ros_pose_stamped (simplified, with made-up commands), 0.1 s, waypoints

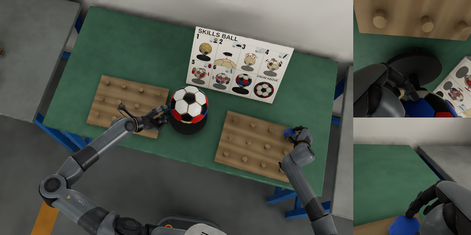R 609 -381 827, 27 31 -91, 68 -73 -5, 21, tips 16 21 124, 26 71 125, 6 45 64, -14 43 56. L 606 174 934, 63 -76 18, 12 32 94, 20, tips 17 -21 123, 26 -71 125, 6 -44 67, -13 -42 59. Base. Camera 103 66 2334, 32 5 -95, 14 -99 0
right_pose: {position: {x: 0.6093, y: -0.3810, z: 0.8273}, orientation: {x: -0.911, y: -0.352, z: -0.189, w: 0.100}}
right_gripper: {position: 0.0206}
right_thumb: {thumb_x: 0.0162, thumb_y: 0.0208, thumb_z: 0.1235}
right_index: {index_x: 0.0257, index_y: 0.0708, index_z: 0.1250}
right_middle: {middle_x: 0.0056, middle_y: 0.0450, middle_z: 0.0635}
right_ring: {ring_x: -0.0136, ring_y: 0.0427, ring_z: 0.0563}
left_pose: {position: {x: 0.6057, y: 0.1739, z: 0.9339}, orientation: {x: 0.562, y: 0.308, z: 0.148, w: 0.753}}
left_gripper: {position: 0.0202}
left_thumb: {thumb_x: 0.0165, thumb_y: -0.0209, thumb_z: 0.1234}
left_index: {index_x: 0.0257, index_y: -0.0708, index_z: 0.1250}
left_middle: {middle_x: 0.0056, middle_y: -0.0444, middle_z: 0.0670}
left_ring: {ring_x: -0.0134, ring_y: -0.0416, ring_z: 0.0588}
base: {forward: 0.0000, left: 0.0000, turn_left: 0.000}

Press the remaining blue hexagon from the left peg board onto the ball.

right_pose: {position: {x: 0.6086, y: -0.3811, z: 0.8254}, orientation: {x: -0.911, y: -0.353, z: -0.187, w: 0.100}}
right_gripper: {position: 0.0054}
right_thumb: {thumb_x: 0.0173, thumb_y: 0.0318, thumb_z: 0.1210}
right_index: {index_x: 0.0247, index_y: 0.0604, index_z: 0.1223}
right_middle: {middle_x: 0.0056, middle_y: 0.0450, middle_z: 0.0645}
right_ring: {ring_x: -0.0134, ring_y: 0.0423, ring_z: 0.0566}
left_pose: {position: {x: 0.6072, y: 0.1720, z: 0.9347}, orientation: {x: 0.564, y: 0.310, z: 0.151, w: 0.750}}
left_gripper: {position: 0.0052}
left_thumb: {thumb_x: 0.0175, thumb_y: -0.0260, thumb_z: 0.1224}
left_index: {index_x: 0.0257, index_y: -0.0647, index_z: 0.1239}
left_middle: {middle_x: 0.0056, middle_y: -0.0444, middle_z: 0.0671}
left_ring: {ring_x: -0.0135, ring_y: -0.0417, ring_z: 0.0600}
base: {forward: 0.0000, left: 0.0000, turn_left: 0.001}
